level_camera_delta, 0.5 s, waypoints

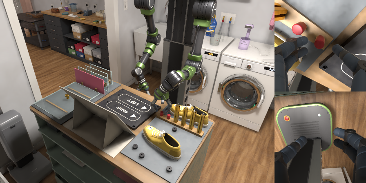R 55 1040 1476, 0 100 1, -81 -1 58, 50, tips 0 -34 146, 12 33 146, -12 33 146. L 152 818 1029, 7 100 -1, -99 7 9, 45, tips 0 32 145, 12 -31 146, -12 -31 146. Base. Camera 1748, 0 55 83, 100 0 0

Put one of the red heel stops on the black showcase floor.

R500500500t500500500i500501500m500501500 L501522499500500500467t500483500i500515500m500515500 B499499500
